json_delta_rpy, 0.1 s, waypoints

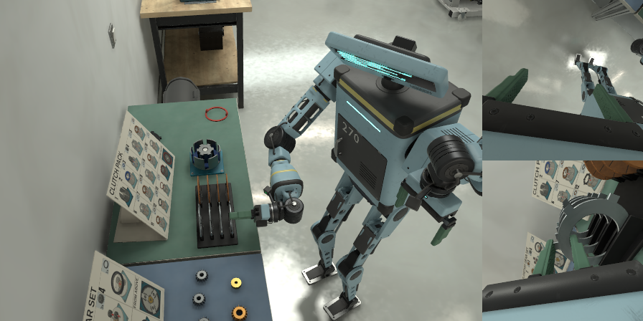R 562 -24 108, 94 -34 -1, -17 -46 -87, 26. L 275 408 446, 0 0 -100, 0 -100 0, 110. Base. Camera 879 732 1217, -29 -63 -71, -90 43 -1

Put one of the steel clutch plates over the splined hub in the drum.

{"right": {"position": {"x": 0.1, "y": 0.0, "z": 10.0}, "grip": 0.11}, "left": {"position": {"x": 0.6, "y": 0.6, "z": 0.5}, "rotation": {"roll": 0.0, "pitch": -0.1, "yaw": 0.1}}, "base": {"forward": -0.1, "left": 0.4, "turn_left": 0.0}}
